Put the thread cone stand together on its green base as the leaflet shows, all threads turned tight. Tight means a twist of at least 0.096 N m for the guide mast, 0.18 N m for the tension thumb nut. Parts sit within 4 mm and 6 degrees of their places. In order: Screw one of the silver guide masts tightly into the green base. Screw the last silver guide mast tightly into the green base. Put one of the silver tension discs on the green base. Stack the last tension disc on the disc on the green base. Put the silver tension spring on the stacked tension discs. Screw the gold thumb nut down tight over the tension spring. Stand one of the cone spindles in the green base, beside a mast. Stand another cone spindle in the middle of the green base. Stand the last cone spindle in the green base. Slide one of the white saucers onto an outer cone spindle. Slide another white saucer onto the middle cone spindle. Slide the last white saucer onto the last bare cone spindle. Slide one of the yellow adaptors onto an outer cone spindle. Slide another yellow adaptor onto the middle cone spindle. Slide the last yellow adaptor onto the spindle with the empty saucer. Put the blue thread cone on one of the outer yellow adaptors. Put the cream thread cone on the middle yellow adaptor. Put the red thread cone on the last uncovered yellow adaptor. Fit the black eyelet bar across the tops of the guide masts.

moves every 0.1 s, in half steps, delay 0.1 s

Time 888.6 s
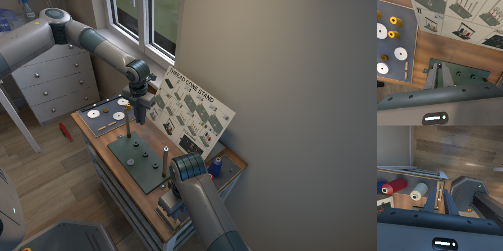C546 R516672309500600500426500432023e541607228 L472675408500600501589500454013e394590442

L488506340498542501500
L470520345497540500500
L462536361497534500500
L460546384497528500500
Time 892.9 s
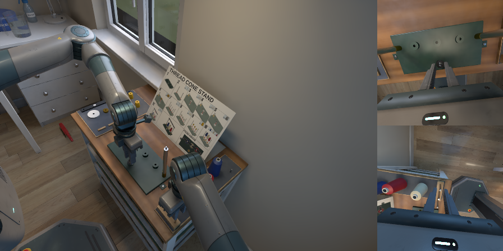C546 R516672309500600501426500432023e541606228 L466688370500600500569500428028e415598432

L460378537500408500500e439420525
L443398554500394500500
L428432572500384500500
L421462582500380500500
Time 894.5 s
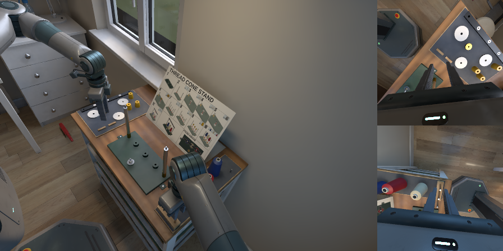C546 R516672309500600500426500432023e541606228 L431675417500600500494501600041e353590448

L456540616501378502500e439522493
L460542621500382500500e451518493
L464544613502396499500
L470542597502418499500
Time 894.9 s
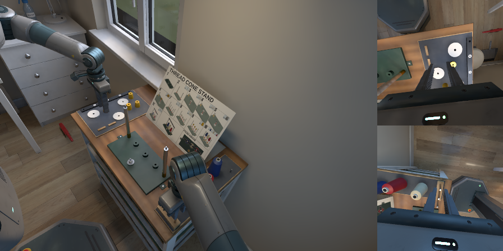C546 R516671309500600500426500432023e541606228 L423682437500600499427500569041e342594447

L478540566503446500500
L486534536503470500500
hold
L498510504
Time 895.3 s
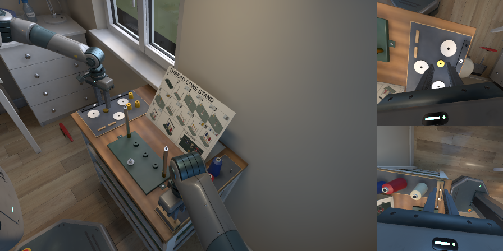C546 R516671309500600500426500432023e541606228 L420689448500600500410500543041e338597446

hold
hold
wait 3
L502496496
hold
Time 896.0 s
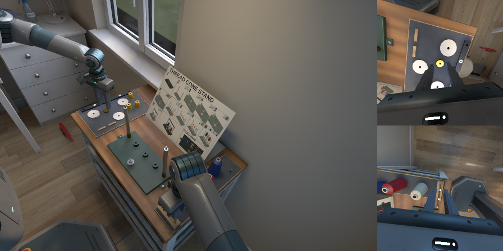C546 R516671309500600500426500432023e541606228 L419690448500600500410500543041e338598446

hold
L499498496
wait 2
L499498498
L499502498
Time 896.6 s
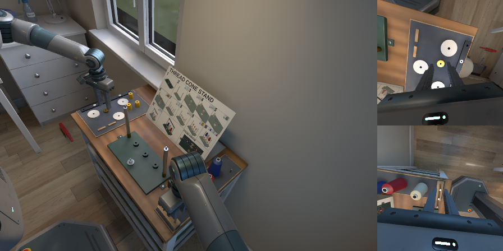C546 R516671309500600500426500432023e541606228 L420690448500600500410500543041e338598446

L498518501
L497536502
L497550502
L498550501
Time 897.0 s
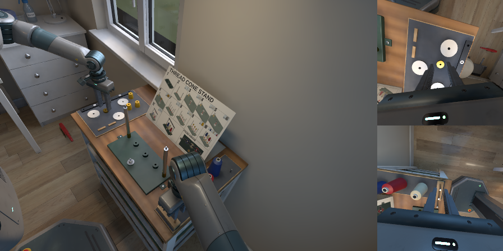C546 R516671309500600500426500432023e541606228 L420692448500600500410500543041e338598446

L500536500
hold
hold
hold
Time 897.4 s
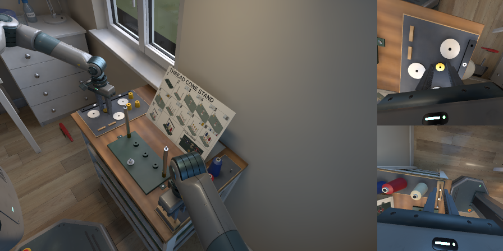C546 R516671309500600500426500432023e541606228 L420699448500600500410500543041e340601446

L499498498500498500460
hold
hold
hold
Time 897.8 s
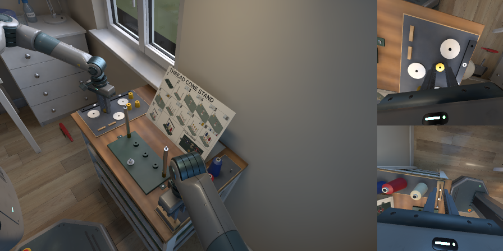C546 R516671309500600500426500432023e541606228 L420699448500600500409500542025e340601446

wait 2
L501476492
L508454480
Re501502504 L524430454e515470504
L539418424500498500500e536466506
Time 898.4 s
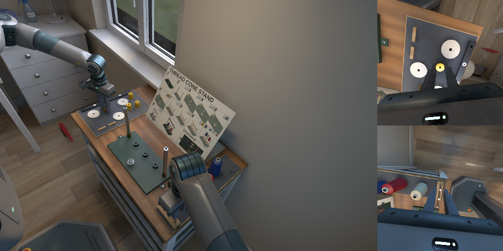C546 R516671309500600500426500432023e541606228 L420695447500600500409500542025e340601446

L553416397500496500500e555462508
L561418382500494500500
L563428371498492501500
L563434366498492501500
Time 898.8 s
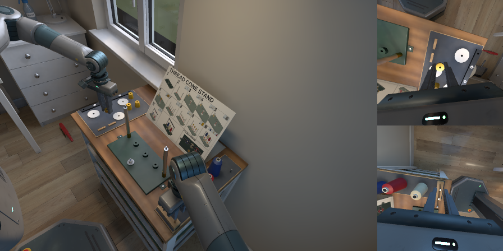C546 R516671309500600500426500432023e541606228 L429682432500600501408500540025e346595447

L562440362498492501500e613470502
L563448359500492500500e624466496
L567460355500492500500e635468491
L573478356498492501500e653480481
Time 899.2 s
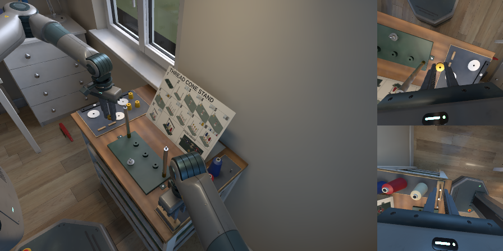C546 R516671309500600500426500432023e541606228 L439673410500600501406500535025e362590448

L580498359497492500500e659496472
L584518366e662512463
L587538373499494498500e661526454
L587548381e653532447
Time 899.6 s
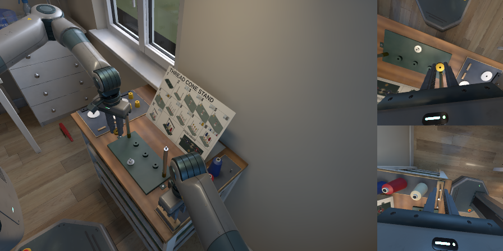C546 R516672309500600500426500432023e541606228 L452673388499600501405499532025e387588444

L579550396
L565548415
L542542444
L522536468
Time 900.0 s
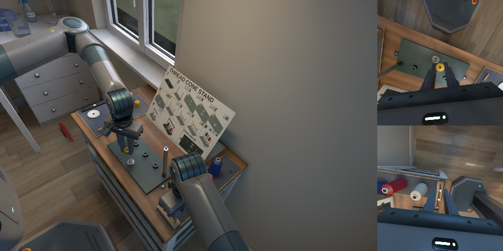C546 R516672309500600500426500432023e541605228 L463680373499600501405499530025e410593435

L508524487
hold
hold
hold
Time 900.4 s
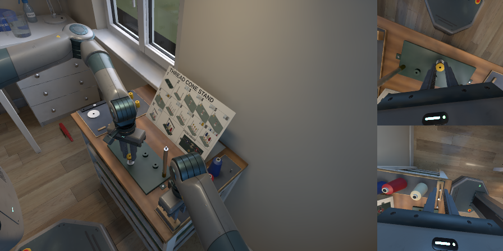C546 R516672309500600500427500432023e541605228 L466685369500600500405500530025e415597433

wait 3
L497498502
hold
hold
L496498501
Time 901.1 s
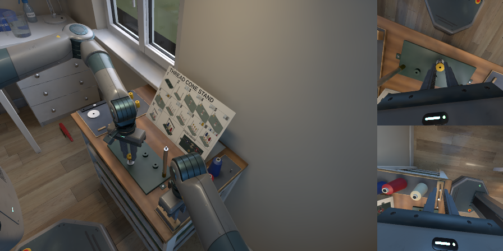C546 R516672309500600501426500432023e541605228 L466686369500600500405500530025e415597433

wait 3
L498500501
L498504501
L498510501
L497512500
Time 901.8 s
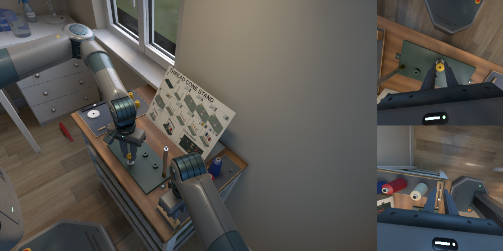C546 R516672309500600501426500432023e541605228 L466686369500600500405500530025e414597433

L497512500
L497512500
L497512500
L497512500
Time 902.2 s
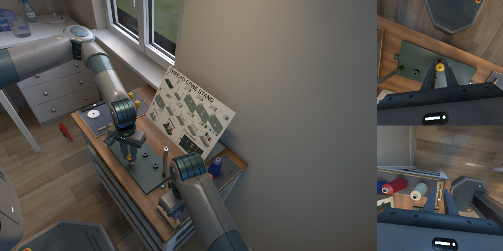C546 R516672309500600501426500432023e541605228 L466688369500600500405500530025e415599433

L497510500
L497498500
hold
hold
hold
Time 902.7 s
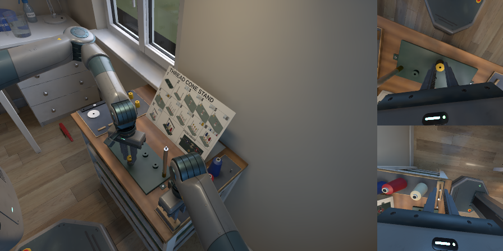C546 R516672309500600501426500432023e541605228 L466689369500600500405500530025e415599433

hold
hold
L497498500500508500500
L497498500500546500500
L497500500500592500500
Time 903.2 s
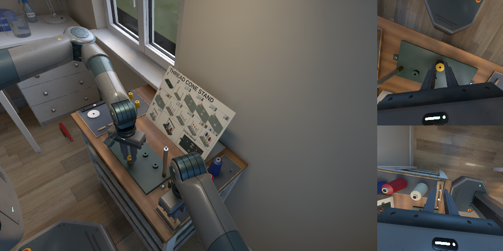C546 R516672309500600501426500432023e541605228 L466689369500600500405500532025e415599433

L497500500500628500500e504482499
L497500500500644500500
L497500500500648500500
L497500500500650500500
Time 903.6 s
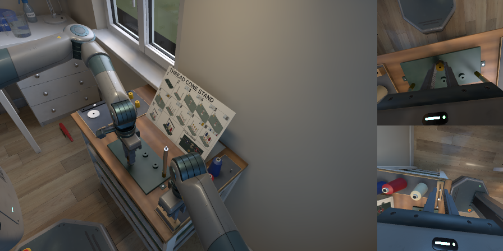C546 R516672309500600501426500432023e541605228 L466689369500600500445500584025e415597433

L497500500500652500500e505486497
L497500500500652500500
L497500500500652500500e505482497
L497500500500652500500
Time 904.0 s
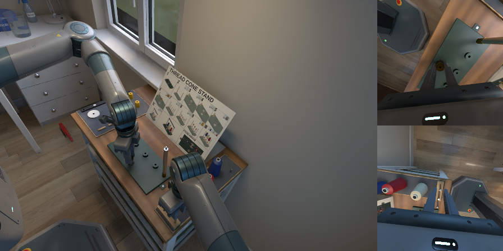C546 R516672309500600500426500432023e541605228 L466689369500600500525500597025e416595432

L497500500500652500500
L497500500501652502500e508484494
L497500500501652502500
L497500500500652500500e507478495
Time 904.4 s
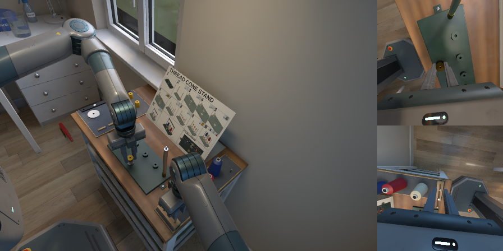C546 R516672309500600501426500432023e541605228 L466689369500600500589500546025e416592432

L497500500500652500500
L497500500500652500500
L497500500501652502500
L497500500501652502500
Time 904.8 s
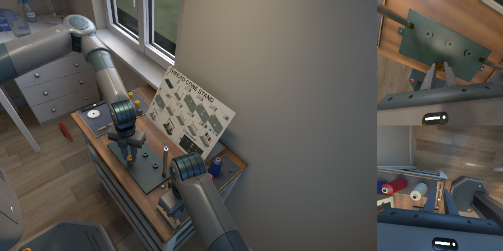C546 R516672309500600500426500432023e541605228 L466689369500600500594500465025e417589431

L497500500500652500500e507486493
L497500500500652500500
L497500500500652500500
L497500500500652500500
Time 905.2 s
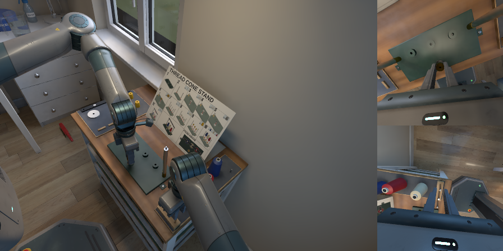C546 R516672309500600501427500432023e541605228 L466689369500600500537500407025e418587430

L497500500500652500500e505488497
L497500500500646500500
L497500500500606500500
L497500500500560500500
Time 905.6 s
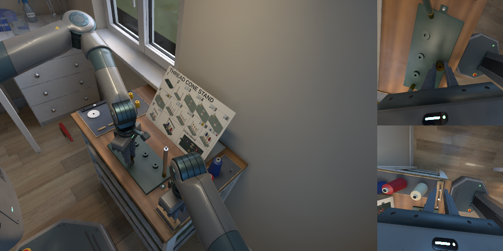C546 R516671309500600500426500432023e541605228 L466689369500600500457500410025e419585429

L497500500500524500500
hold
hold
hold
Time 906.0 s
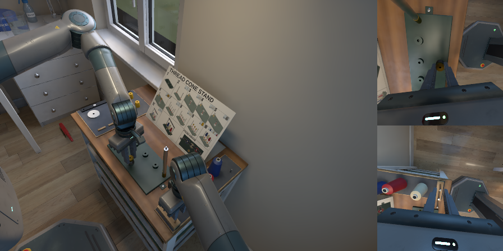C546 R516672309500600500426500432023e541605228 L466689369500600500442500419025e419584429

L497500500500452500511
L497500500500404500500e500508500
L498498501500364500500
L498496501500350500500
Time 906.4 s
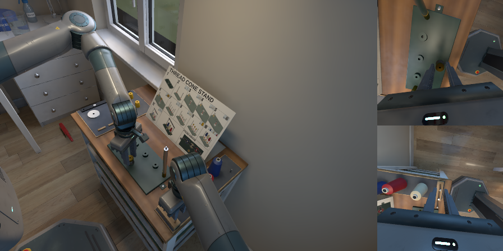C546 R516672309500600501426500432023e541605228 L466690369500600500467500406036e419585429

L498496501500346500500
L497498500500346500500e495514506
L497500500502346499500
L497500500502344499500
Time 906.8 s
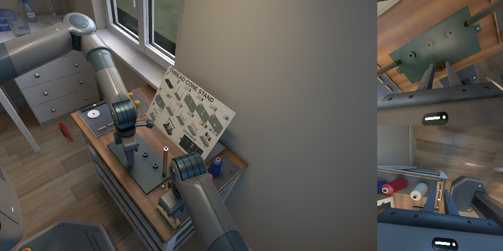C546 R516671309500600501426500432023e541605228 L466689369500600500539500408036e418587430

L497500500500344500500e495514506
L498498501499344498500
L498498501499346498500
L497498500500346500500e495516503
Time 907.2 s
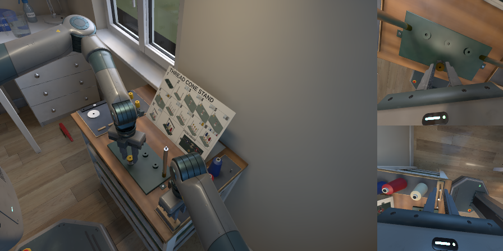C546 R516672309500600500426500432023e541605228 L466689369500600500598500480036e418589431

L497500500500346500500
L497498500500344500500
L498498501502344499500
L497498500502344499500e495518506
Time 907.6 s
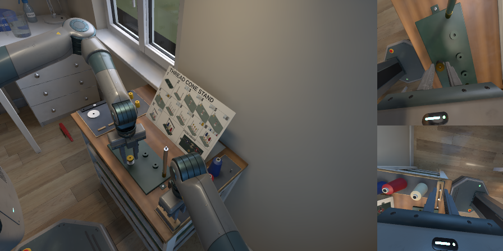C546 R516672309500600501426500432023e541606228 L466689369500600500586500551036e417592431

L497500500502346499500
L497498500499346498500e493514505
L497500500500346500500
L498498501500344500500
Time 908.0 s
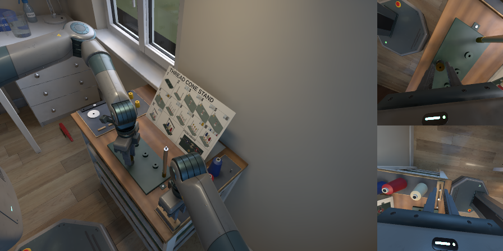C546 R516672309500600500426500432023e541605228 L466689369500600500507500600036e416595432

L498498501500344500500e493522505
L498498501502344499500
L497498500502346499500
L497498500502346499500e495520503
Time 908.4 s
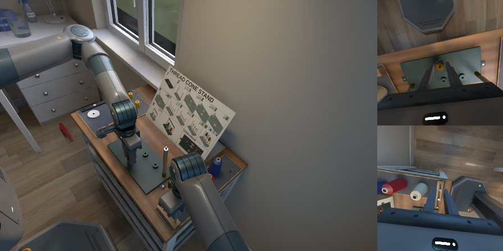C546 R516672309500600501426500432023e541605228 L466689370500600500429500571036e415598433

L497500500500348500500
L497500500500384500500
L497500500500432500464
L497498500500508500500e502498499
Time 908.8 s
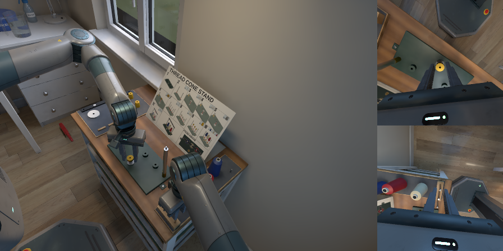C546 R516672309500600501426500432023e541605228 L466689370500600500400500502036e414601433

L497498500500574500500e505488497
L497498500500620500500
L497498500500642500500e506478498
L497498500500648500500
